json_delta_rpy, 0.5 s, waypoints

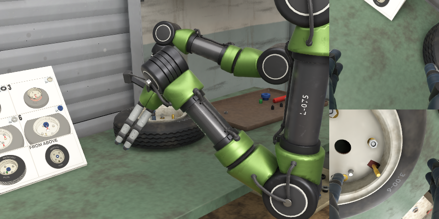R 657 28 97, -33 -17 -93, -66 -67 35, 126, tips 0 -74 146, 12 74 147, -12 74 146. L 499 298 152, 58 10 -81, 43 -88 20, 126, tips 0 75 146, 12 -74 146, -12 -74 146. Base. Camera -339 933 505, 72 -63 -29, -66 -75 -4

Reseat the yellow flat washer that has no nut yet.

{"right": {"position": {"x": -16.7, "y": 12.0, "z": -15.1}, "rotation": {"roll": 4.7, "pitch": 4.1, "yaw": -7.8}, "thumb": {"thumb_x": 0.0, "thumb_y": -0.5, "thumb_z": 0.1}, "index": {"index_x": 0.0, "index_y": -0.1, "index_z": 0.1}, "middle": {"middle_x": 0.0, "middle_y": 0.4, "middle_z": 0.4}}, "left": {"position": {"x": 0.1, "y": -0.2, "z": -0.1}, "thumb": {"thumb_x": 0.0, "thumb_y": -0.8, "thumb_z": 0.2}, "index": {"index_x": 0.0, "index_y": 0.4, "index_z": -0.2}, "middle": {"middle_x": 0.0, "middle_y": 0.5, "middle_z": 0.3}}}
